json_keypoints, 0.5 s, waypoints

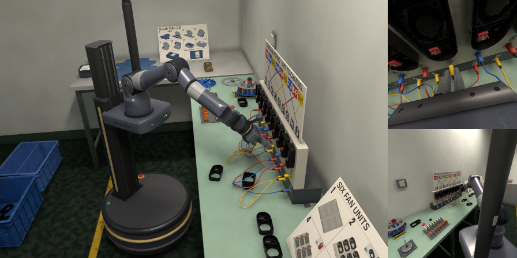R 826 -15 122, 59 43 -68, 59 -81 0, 11. Base. Camera 1310 -1245 956, -50 71 -49, 83 55 -6
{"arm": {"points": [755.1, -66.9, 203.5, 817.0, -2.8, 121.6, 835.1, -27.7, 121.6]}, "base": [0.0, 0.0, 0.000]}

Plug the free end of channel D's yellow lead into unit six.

{"arm": {"points": [766.9, -58.0, 203.4, 831.8, 1.9, 121.6, 843.7, -14.5, 121.6]}, "base": [-0.1, 0.2, 0.000]}
